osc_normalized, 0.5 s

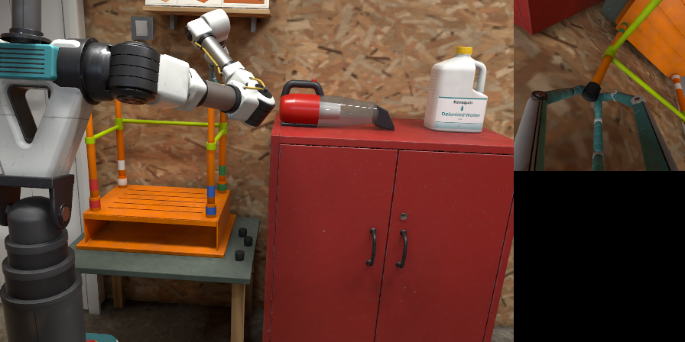R 820 -266 994, 64 7 -77, -13 99 -2, 17, tips 0 -38 201, 3 -1 196, -3 -1 196. Base. Camera -821 -520 1154, 96 6 -28, 7 -100 3

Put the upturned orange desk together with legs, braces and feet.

[-0.003, -0.003, -0.077, 0.000, 0.000, 0.000, 0.97, 0.000, 0.000, 0.000, 0.023, 0.045, 0.026, 0.013, 0.021, 0.010, 0.000, 0.000, 0.000]
